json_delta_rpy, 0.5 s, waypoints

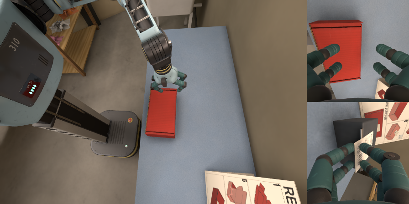R 516 -493 79, 82 -33 -47, 44 -18 88, 6, tips 19 -12 131, 19 11 131, -19 11 131, -19 -15 131. L 534 69 161, 17 -1 -98, 98 -3 17, 56, tips 19 36 119, 19 -36 119, -19 -37 119, -19 36 119. Base. Camera 547 -218 682, -14 38 -91, 99 8 -12

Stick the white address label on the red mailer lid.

{"right": {"position": {"x": -5.4, "y": 1.7, "z": 5.4}, "grip": 0.00, "thumb": {"thumb_x": 0.0, "thumb_y": 5.5, "thumb_z": 0.0}, "index": {"index_x": 0.0, "index_y": -3.8, "index_z": -0.5}, "middle": {"middle_x": 0.0, "middle_y": -4.3, "middle_z": -0.7}, "ring": {"ring_x": 0.0, "ring_y": 6.2, "ring_z": 0.0}}, "left": {"position": {"x": 8.2, "y": 9.3, "z": -2.4}, "thumb": {"thumb_x": 0.0, "thumb_y": 0.2, "thumb_z": 0.0}, "index": {"index_x": 0.0, "index_y": -0.2, "index_z": -0.3}, "middle": {"middle_x": 0.0, "middle_y": -0.2, "middle_z": -0.1}, "ring": {"ring_x": 0.0, "ring_y": 0.1, "ring_z": -0.1}}, "base": {"forward": 0.2, "left": 0.0, "turn_left": 0.0}}
